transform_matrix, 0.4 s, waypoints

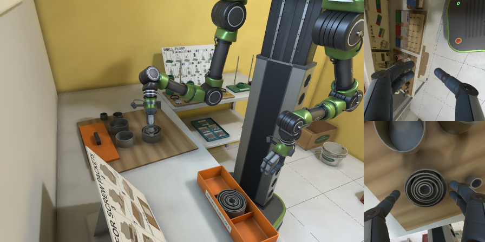R 466 -302 870, 1 -1 -100, -59 -81 0, 100, tips 0 -59 146, 12 58 147, -12 58 147. L 218 183 779, 44 -11 -89, -86 22 -46, 40, tips 0 29 145, 12 -28 147, -12 -28 147. Base. Camera 1026 439 1450, -62 -60 -51, -71 70 4
right matrix: 0.806 -0.591 0.005 0.466 -0.591 -0.806 -0.005 -0.302 0.007 0.001 -1.000 0.870; gripper: 0.100; thumb: 0.000 -0.059 0.146; index: 0.012 0.058 0.147; middle: -0.012 0.058 0.147
left matrix: -0.251 -0.862 0.441 0.218 -0.968 0.223 -0.115 0.183 0.001 -0.455 -0.890 0.779; gripper: 0.040; thumb: 0.000 0.029 0.145; index: 0.012 -0.028 0.147; middle: -0.012 -0.028 0.147
base: 0.000 0.000 0.000

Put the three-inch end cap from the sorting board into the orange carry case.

right matrix: 0.806 -0.592 0.004 0.464 -0.592 -0.806 -0.005 -0.304 0.006 0.001 -1.000 0.856; gripper: 0.083; thumb: 0.000 -0.048 0.146; index: 0.012 0.047 0.147; middle: -0.012 0.046 0.147
left matrix: -0.251 -0.861 0.442 0.218 -0.968 0.223 -0.116 0.183 0.001 -0.457 -0.890 0.779; gripper: 0.039
